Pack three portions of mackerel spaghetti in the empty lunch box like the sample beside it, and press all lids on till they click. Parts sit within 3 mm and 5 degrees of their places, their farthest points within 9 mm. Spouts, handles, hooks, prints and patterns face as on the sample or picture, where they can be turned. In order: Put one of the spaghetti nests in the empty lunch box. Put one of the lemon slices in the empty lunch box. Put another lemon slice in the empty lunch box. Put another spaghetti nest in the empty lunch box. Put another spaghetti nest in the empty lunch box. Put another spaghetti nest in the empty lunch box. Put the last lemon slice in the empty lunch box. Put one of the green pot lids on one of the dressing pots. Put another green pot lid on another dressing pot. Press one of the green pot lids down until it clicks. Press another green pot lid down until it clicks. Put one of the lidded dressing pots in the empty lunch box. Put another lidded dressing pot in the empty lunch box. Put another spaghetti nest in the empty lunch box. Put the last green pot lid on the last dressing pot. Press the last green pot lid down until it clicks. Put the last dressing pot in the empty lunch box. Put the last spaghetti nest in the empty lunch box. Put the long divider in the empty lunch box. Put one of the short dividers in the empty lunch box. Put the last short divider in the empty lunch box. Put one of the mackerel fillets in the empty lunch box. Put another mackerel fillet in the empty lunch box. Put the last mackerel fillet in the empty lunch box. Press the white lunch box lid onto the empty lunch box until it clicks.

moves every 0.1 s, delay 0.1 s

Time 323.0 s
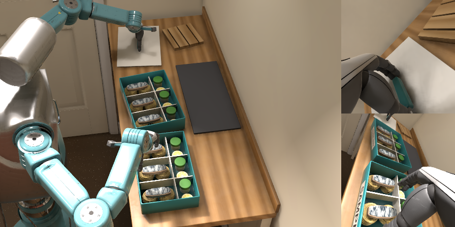C544 R483806514500600500536500593096t515489623i521605625m504604625e453762423 L466832707500600500506500400082t515502625i521405625m504405625e400759662

Lt500495500i500506500m500506500
Lt500489500i500512500m500511500
Lt500489500i500512500m500512500
Lt500490500i500505500m500505500
Lt500498500m499500500
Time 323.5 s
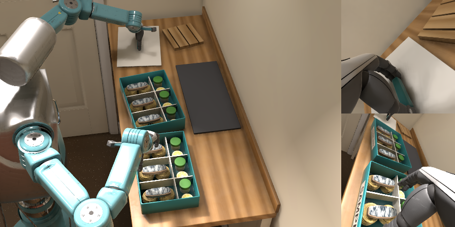C544 R483806514500600500536500593096t515489623i521605625m504604625e453762423 L466832707500600500506500400066t515495624i521414625m504413625e400759662

Lt500490500i499506500m500502499
Lt501482499i499512500m500506499
Lt501480499i499513499m500507499
L500496500t501479498i500514499m500508499
L500489500i500515499e499491500
L500479498i500514499
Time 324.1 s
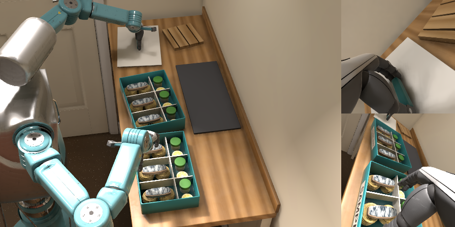C544 R483806514500600500536500593096t515489623i521605625m504604625e453762423 L466831707500600500506500400064t515493624i521415625m504413625e400759662

L500470495i499512499m501509499
L501467491t500479497i499506499m502517498
L502470486500499501500
L502476480
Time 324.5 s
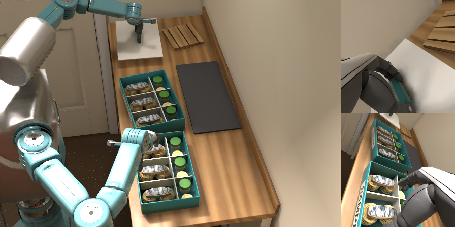C544 R483805514500600500536500593096t515489623i521605625m504604625e453762423 L466819704501600500506500400057t516489624i522424625m503411625e398753663

L504480474499498501500
L505486468e504490497
L505492460499498501500e508490495
L505496455499497501500e510493494
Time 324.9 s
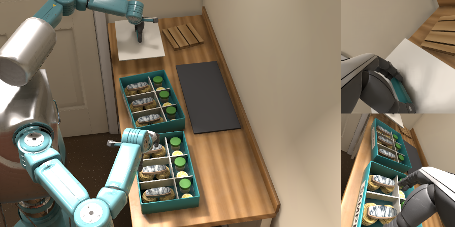C544 R483806514500600500536500593096t515489623i521605625m504604625e453762423 L468812692499600499508499400057t516489624i522425625m503411625e398748662

L507496452499496501500e514492491
L506498451499497501500t498480498m502518498
L507498451499497501500
L506498451499497501500
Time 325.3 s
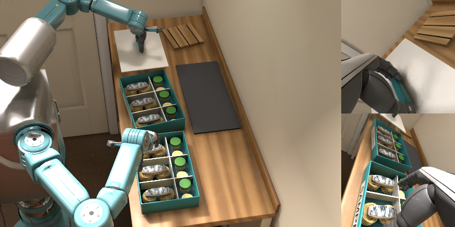C544 R483806514500600500536500593096t515489623i521605625m504604625e453762423 L471811671499600498513499401057t516489624i522425625m503411626e403745659

L506498451499497501500
L506498451499497501500e521494483
L507498452499497501500
L506498452499497501500
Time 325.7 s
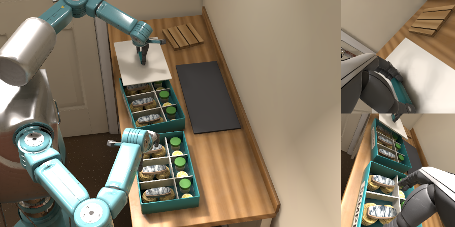C544 R483805514500600500536500593096t515489623i521605625m504604625e453762423 L473810650498600498518498402057t515490624i522425625m503411626e412744653

L506498451499497501500
L507498451499497501500
L507498452498497501500e522493472
L506498453498497501500e521487468
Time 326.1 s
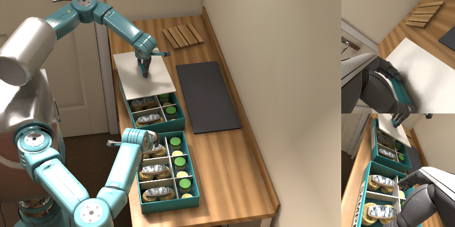C544 R483806514500600500536500593096t515489623i521605625m504604625e453762423 L476810629496600496522497403057t515490624i522425625m503411626e422744644

L506497455499497501500e519490468
L505498459499497501500e518493468
L505498465e513494473
L503498472500498500500e510497478
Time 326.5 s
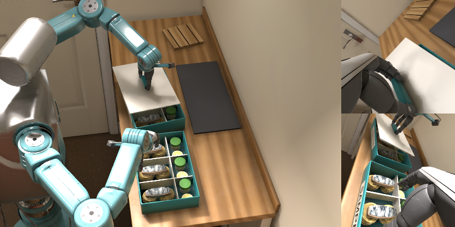C544 R483805514500600500536500593096t515489623i521605625m504604625e453762423 L478809611495600495527496404057t515490624i522425625m503411626e430740630

L502499479
L502499486499499500500
hold
hold
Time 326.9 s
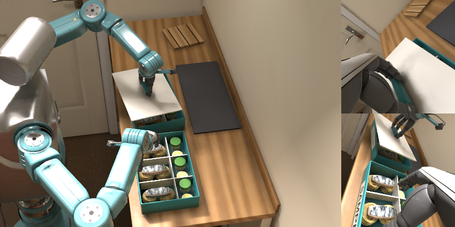C544 R483806514500600500536500593096t515489623i521605625m504604625e453762423 L479809602496600494529495404057t515490624i522425625m503411626e434739623

hold
L506503502500502501500i498503500m503518497
L511507503499504503500
L511509502
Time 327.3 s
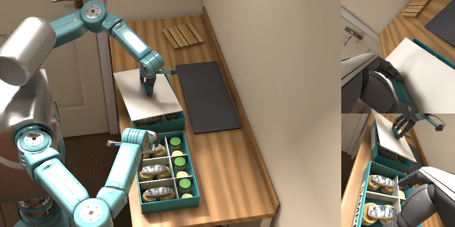C544 R483806514500600500536500593096t515489623i521605625m504604625e453762423 L481810603494600494527495404057t515490624i522425625m504411626e434740622

L508508502500502501500
L504507501
L501506500500501500500
L501504502
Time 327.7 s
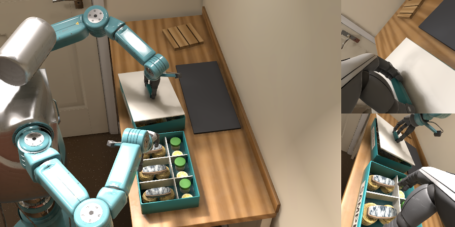C544 R483806514500600500536500593096t515489623i521605625m504604625e453762423 L484813604492599493524495403057t514490624i522425625m504411626e436743620

L502502504
L502501504
L501501504501500499500
L500502503502500498500
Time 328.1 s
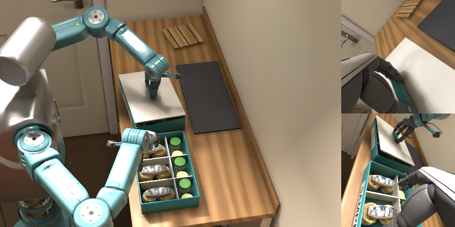C544 R483806514500600500536500593096t515489623i521605625m504604625e453762423 L484814604492599493524495403057t514491624i521426625m504412626e436744620

L499504502503500498500
L499505501503500498500t501478497m502515497
L499505501503500497500
L498505501503500498500
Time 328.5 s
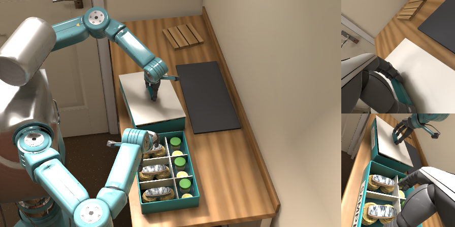C544 R483806514500600500536500593096t515489623i521605625m504604625e453762423 L485816604495600497524498403057t515492625i521427625m504413625e436745620

L498504501
L499502501501500499500
hold
Lt501478498i499500500
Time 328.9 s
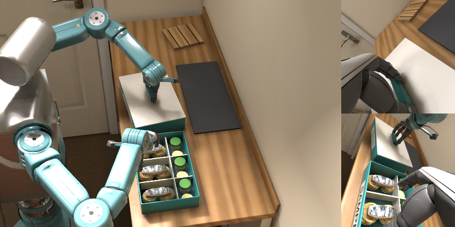C544 R483806514500600500536500593096t515489623i521605625m504604625e453762423 L484817604498600500523500403057t515492624i521427625m505413625e437745620

hold
L499501502t501479498m501514498
L499503502
L500505502
L500508502
L499510502
L499512501
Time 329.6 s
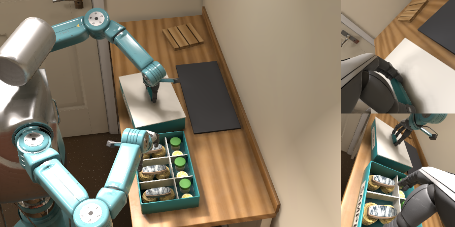C544 R483805514500600500536500593096t515489623i521605625m504604625e453762423 L484818604498600500523500403057t515492624i521426625m504413625e437746620

L499514501t501478498i499501500m501515498
L499516501i500506499m500512499
L499518501
L499520501
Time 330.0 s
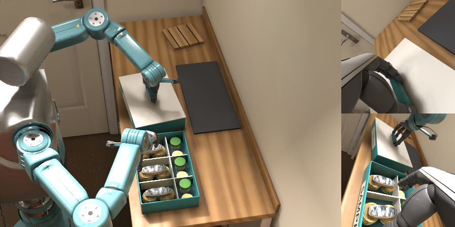C544 R482805514500600500536500593096t515489623i521605625m504604625e453762423 L484818604499600500524500403057t514491624i521427625m504413625e437746620

L501501501500500501500
L500501501
L500502502
Li499500500m501514499
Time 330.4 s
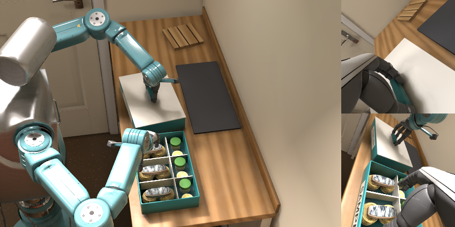C544 R483806514500600500536500593096t515489623i521605625m504604625e453762423 L485818604498600500523500403054t514491624i521431624m503412625e437746620

hold
hold
L498503502500499501500t501486499m501509499
Lt500497500i501500500m500502500
Lt500501500i500499500m500499500
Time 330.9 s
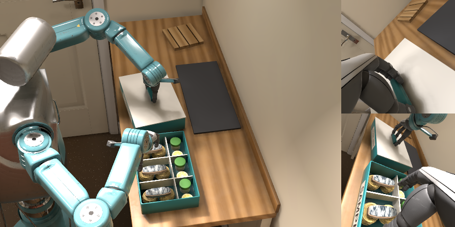C544 R483805514500600500536500593096t515489623i521605625m504604625e453762423 L485818604498600500524500403055t514491624i521431624m503412626e437746620

Lt500501500i500498500m500498500
L499502501t500501500i500497500m500497500
L498499501t500501500i500496500m500497500
L496490500t501505500i500487501m500492500
